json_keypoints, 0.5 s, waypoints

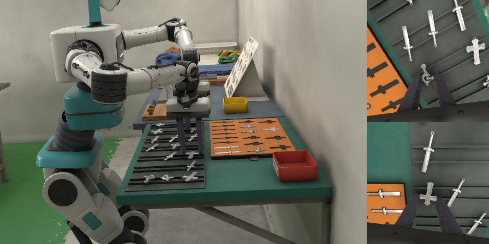R 368 -263 824, 4 14 -99, -97 22 -1, 43. L 387 7 823, -1 0 -100, -91 42 0, 32. Base. Camera 316 -1655 1291, 2 97 -26, 100 -4 -6
{"right": {"points": [363.5, -279.1, 942.9, 398.7, -269.6, 824.3, 337.3, -255.6, 823.9]}, "left": {"points": [387.8, 7.6, 943.4, 363.7, 18.3, 823.5, 410.8, -3.7, 823.3]}, "base": [0.0, 0.0, 0.000]}

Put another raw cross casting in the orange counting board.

{"right": {"points": [366.9, -278.3, 953.2, 396.9, -268.2, 834.4, 345.4, -255.5, 834.4]}, "left": {"points": [390.0, 8.4, 953.6, 369.2, 17.9, 833.7, 409.6, -1.8, 833.6]}, "base": [-0.1, -0.1, 0.000]}
